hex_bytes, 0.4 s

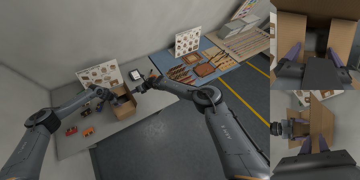R -11 751 366, -69 72 -1, 60 58 55, 27. L -154 828 318, 31 94 14, 41 0 -91, 94. Base. Head 0 63. Camera 1033, 0 89 45, 100 0 0

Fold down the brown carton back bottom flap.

81261497A8257AD7B7B85800800800800800800000800800800800800
